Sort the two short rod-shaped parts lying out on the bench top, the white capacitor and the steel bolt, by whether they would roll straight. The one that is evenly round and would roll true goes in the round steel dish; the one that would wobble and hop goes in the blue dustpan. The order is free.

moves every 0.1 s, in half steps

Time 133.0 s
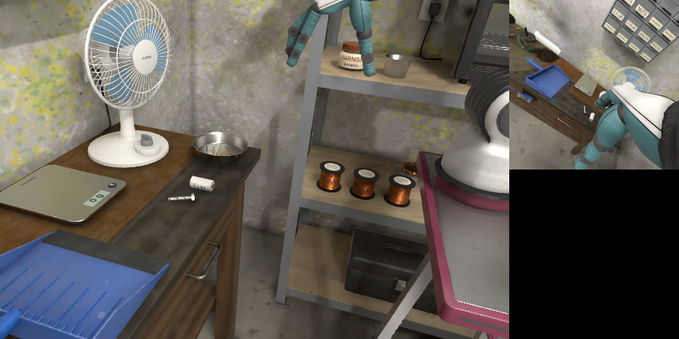C530 R533536398500600500404500530096t515488623i521606624m504606625r487607622e649452409

R501498498t500501500i500499500m500499500r500499500
R494508506500506500500t500512501i500488501m500488500r500488500
R482524517500512500500t500511501i500487501
R468542527500522500500t500515501i500486501m500488500r500489500
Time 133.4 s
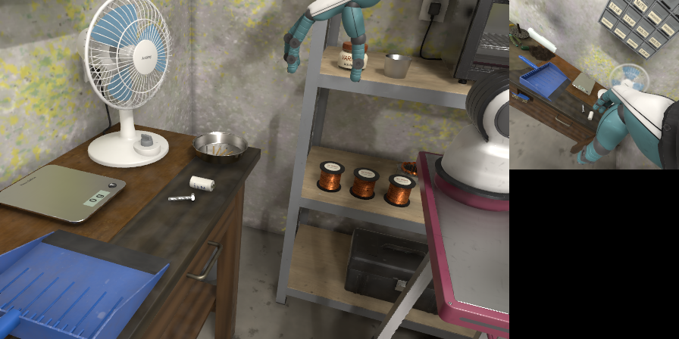C530 R530540401500600500407500535081t515498624i521594625m504596625r487596622e646451408

R459556533500532500500t500513500i500488500m500488500r500489500
R457560536502536501500t500513500i500488500m500488500r500488500
R459558537502538501500t500512500i500490500m500488500r500488500
R461554534500538500500t500512500i500489500m500488500r500488500
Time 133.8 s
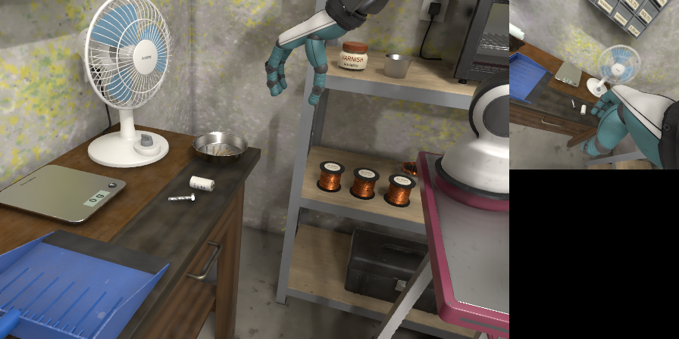C530 R521553409501600500419500559053t515513624i521580626m504582625r488582622e627449408

R462548532499538502500i500495500m500490500r500490500
R463546531501538503500t500502500i500494500m500495500r500495500
R466548530502540501500t500502500m500497500r500496500
R467546529500538500500t500502499i500496499r500498500
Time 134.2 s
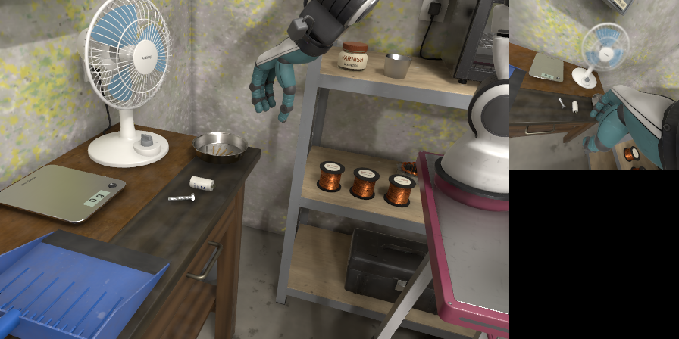C530 R513563416500600500439500579040t515519624i521573626m504574625r488574622e603450422

R467546529500538500500t501511498i500493499m500496499
R467544529502538501500t500503500i500498500m500499500
R467544529502540501500t500499501i500502501
R467544529500538500500
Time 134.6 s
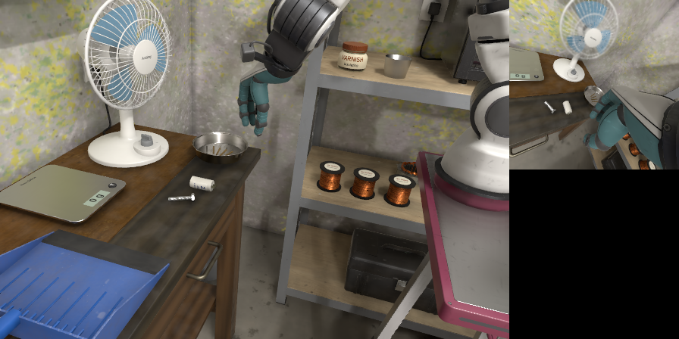C530 R505573422500600500464500593034t515523624i521571626m504573625r488573622e583457431

R467546529500538500500i500503500
R466548530500538500500
R466548530500538500500
R464548534502538501500
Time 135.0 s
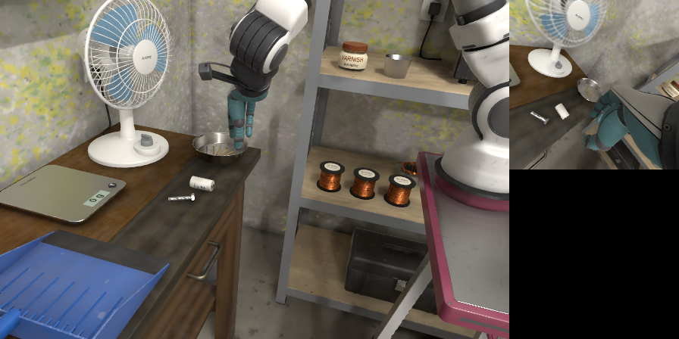C530 R498584429500600500492500600037t515521625i521573625m504573625r488573622e566466435

R462550532502538501500
R459554533500536500500
R457558536500536500500e431566524
R457556536502532501500
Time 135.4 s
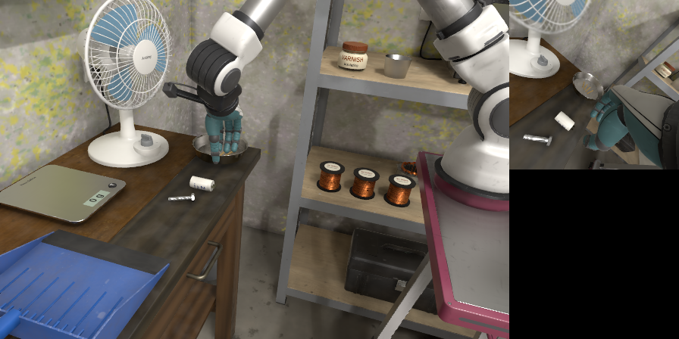C530 R488597437501600500519500598037t515521625i521573625m504573625r488573622e551479439

R464548534501526503500
R472538525499516502500
R477530521
R486516510
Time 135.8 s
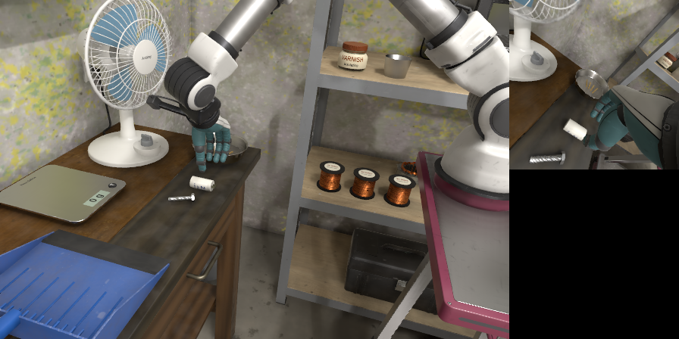C530 R482605442500600500529500596037t515521625i521573625m504573625r488573622e543489442

R496504502502500501500
hold
hold
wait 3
R501496498
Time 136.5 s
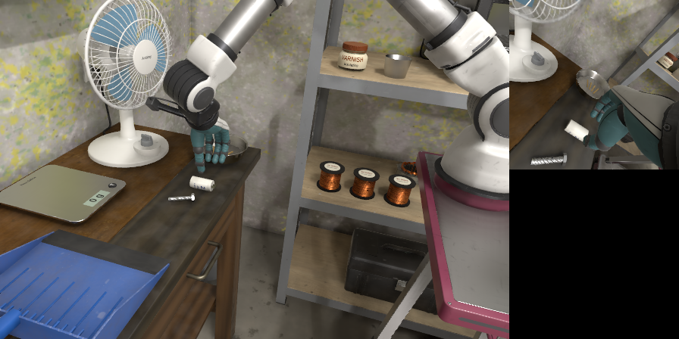C530 R482605442500600500529500596037t515521625i521573625m504573625r488573622e542490442

R502494497
hold
hold
R500500500
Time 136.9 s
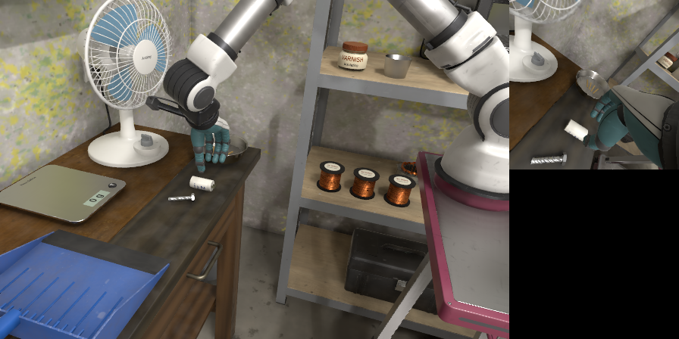C530 R482605442500600500529500596037t515521625i521573625m504573625r488573622e542489441

R494516506
R489536510
R487550508500502500500e472542510
R491550506e473544511
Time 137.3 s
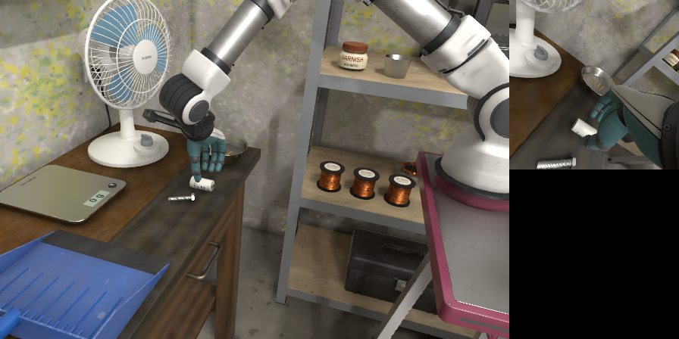C530 R480614444500600500530500595037t515521625i521573625m504573625r488573622e538495442

R497544505
R500530500
R501516498
R501502498
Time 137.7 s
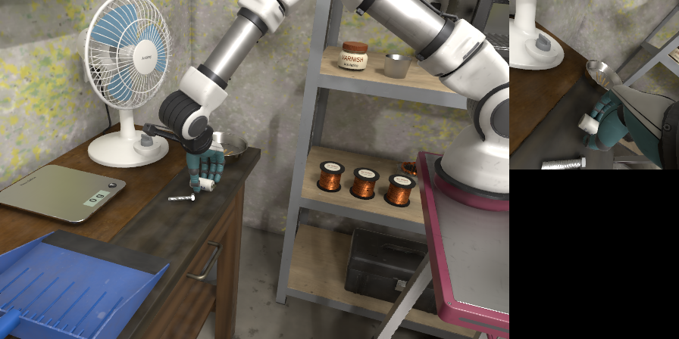C530 R479620444500600500530500595037t515521625i521573625m504573625r488573622e535500443

hold
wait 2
Rt500512500i500488500m500488500r500488500
hold
Rt500506500i500494500m500495500r500494500
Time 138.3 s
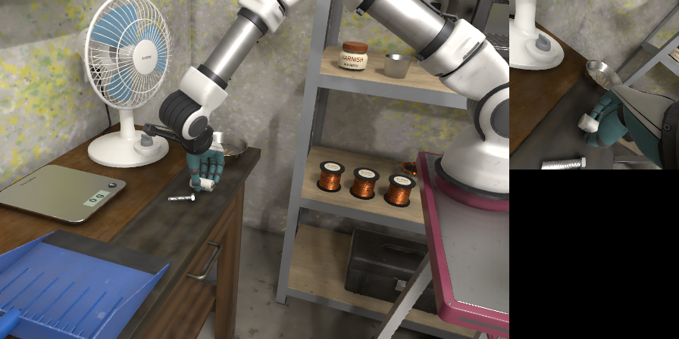C530 R479620444500600500530500595023t515527625i521566626m504565626r487565622e535500443

Rt500507498i500498499m500500499r500497500
Rt501514495i500496498m500500498r500498499
Rt501518494i500493497m500497498
R501488498t500516495i499491497m500496498r500496499
